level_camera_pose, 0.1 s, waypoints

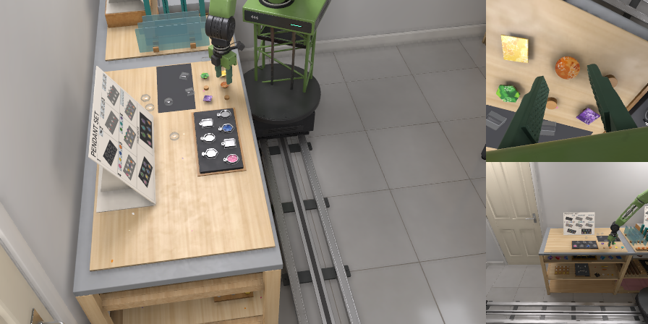R -111 1310 1588, 0 100 0, 69 0 -72, 50. Base. Camera 1359, -2 75 66, 100 3 0
R472828647500600500569500428050 B500500500

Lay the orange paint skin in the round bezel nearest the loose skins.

R472831647500600500568500427050
